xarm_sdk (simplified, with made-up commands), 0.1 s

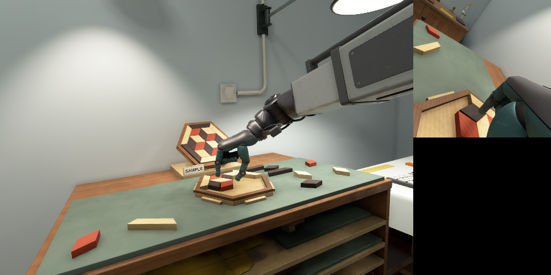R 678 -49 894, 14 15 -98, 68 71 21, 21, tips 16 16 122, 16 72 123, 7 33 72, -7 29 66, -17 30 58. Base. Camera 223 323 1077, 82 -56 -13, -57 -82 -6
arm.set_servo_cartesian([677.5, -49.4, 894.0, 168.0, 0.0, 136.4])
arm.set_gripper_position(196)
arm.move_thumb(15.5, 16.1, 122.0)
arm.move_index(15.6, 72.4, 122.8)
arm.move_middle(7.0, 32.6, 72.0)
arm.move_ring(-7.5, 28.7, 65.9)
arm.move_little(-16.8, 30.5, 57.6)
base.move(0.0, 0.0, 0.0)

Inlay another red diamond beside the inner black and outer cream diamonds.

arm.set_servo_cartesian([675.7, -88.6, 898.0, 168.7, 0.0, 131.9])
arm.set_gripper_position(277)
arm.move_thumb(15.4, 12.2, 121.4)
arm.move_index(15.6, 80.8, 122.8)
arm.move_middle(6.0, 34.6, 81.8)
arm.move_ring(-8.5, 29.7, 73.9)
arm.move_little(-17.4, 31.6, 67.2)
base.move(0.2, 0.2, 0.0)
